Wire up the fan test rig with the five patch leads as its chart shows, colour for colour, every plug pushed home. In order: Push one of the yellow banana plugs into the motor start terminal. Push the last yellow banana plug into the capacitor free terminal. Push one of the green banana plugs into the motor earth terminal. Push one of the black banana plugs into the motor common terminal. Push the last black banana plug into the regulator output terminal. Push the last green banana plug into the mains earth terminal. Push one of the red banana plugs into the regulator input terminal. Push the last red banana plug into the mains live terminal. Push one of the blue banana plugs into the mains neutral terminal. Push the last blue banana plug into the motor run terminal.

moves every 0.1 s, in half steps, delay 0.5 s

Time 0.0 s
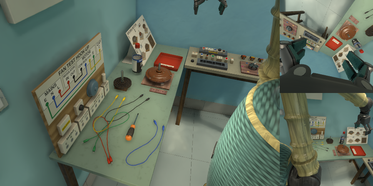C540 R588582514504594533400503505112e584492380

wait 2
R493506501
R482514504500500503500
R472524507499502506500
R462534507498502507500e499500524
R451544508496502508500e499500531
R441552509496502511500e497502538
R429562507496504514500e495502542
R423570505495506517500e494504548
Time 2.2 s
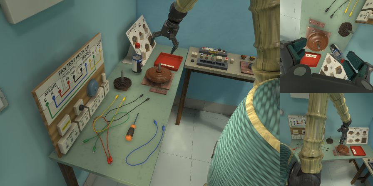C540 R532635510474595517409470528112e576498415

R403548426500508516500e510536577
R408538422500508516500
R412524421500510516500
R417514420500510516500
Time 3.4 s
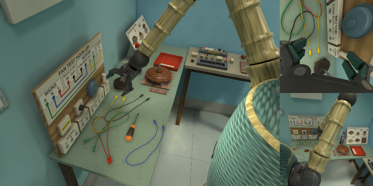C540 R472666465447583519437447557112e575522461

R516500465473536501500e525578567
R520498471474536500500e526578561
R522496480476536499500e528574555
R526494487478536497500e528572549
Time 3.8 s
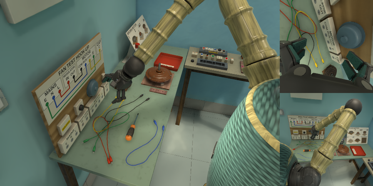C540 R467665450447582520457453577112e577536477

R529492492479534496500e529568543
R530490496482532496500e531562539
R531488501482530496500e534558534
R531488504483528495500e534552530
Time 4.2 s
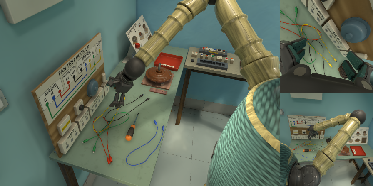C540 R471665443452586518482470594112e582553491

R531488506486526496500e530548525
R529490508489522496500e529542520
R529490508491520495500e526538517
R527490509492518496500e523532513
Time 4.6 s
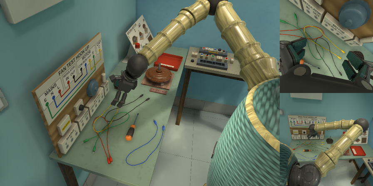C540 R477663442459589517506485599112e588567501

R523492510493516495500e519526511
R519492508495514497500e517522509
R515494506495510497500e512520506
R512496503498508497500e509512505
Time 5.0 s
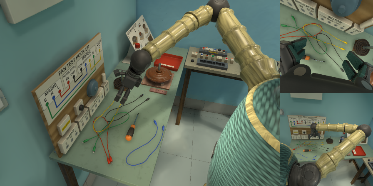C540 R484660443464592515524494597112e596578507

R507498502e505508503
R503498500500502500500
hold
hold
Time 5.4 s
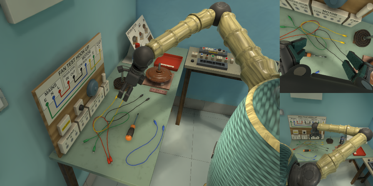C540 R489658445469594514535498593112e601584509

hold
R496504511496510501460
R493510526494524502460
R488518543491540505460
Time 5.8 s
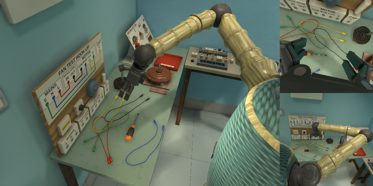C540 R490658446470594514538499592112e602586510

R484522554488552507460e511522507
R481528563485562510462e516530510
R480534572483570514500e513530507
R478536576483574514500e511528507
R480538572481572512500e508528507
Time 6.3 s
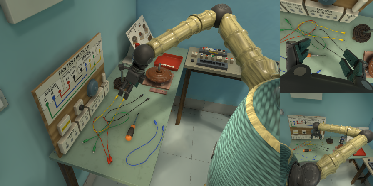C540 R489659449470594514546501589086e603587510

R479540570481572515500e507528505
R481542569481572515500e507530505
R481538563483564514500e504530505
R484534554484554512500
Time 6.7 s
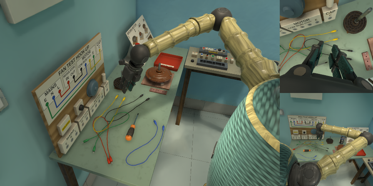C540 R485665463471594517580514558028e605592512

R490526536489540509500
R493516523495528507500
R496506511498514504500
hold
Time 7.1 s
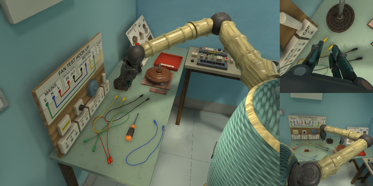C540 R481674478471594519596528505028e607599513

hold
hold
hold
hold
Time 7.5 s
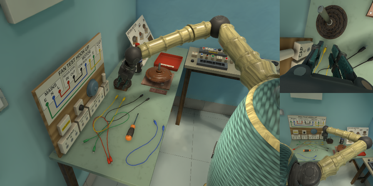C540 R478680487471594519590533472028e606602514

hold
R500498497
hold
hold
R499500498
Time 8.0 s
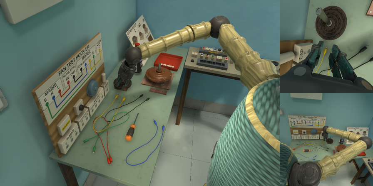C540 R478680488471594520589534470028e607602514

hold
R499500498499500498500
R494508492498500494500
R486518486494500487500
R477532475491502479500
R470540468489502473500e419508485
R468544466486502470500e407514479
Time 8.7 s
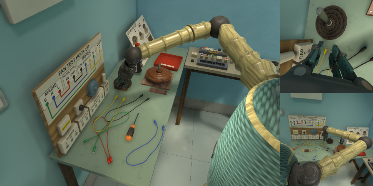C540 R478680487471594520589534470028e606602514

R470544468488502471500e413514477
R476538476491502479500e434516481
R483534485494502487500
R491524495
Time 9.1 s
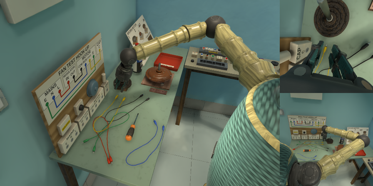C540 R475684485480597516592524469028e598602512

R497516500
R500512500
R500512500
R500512500
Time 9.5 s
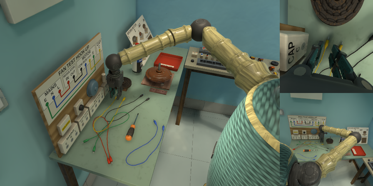C540 R469694478500600507594502466028e580605508

R502514499
R500514500500500500490
R500514500502500499490
R502514499502500499490
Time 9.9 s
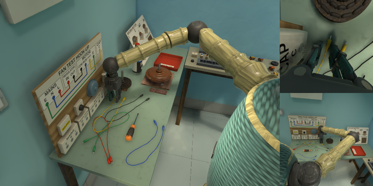C540 R468698478503600506594499466028e577607507

R502514499502500499480
hold
hold
hold
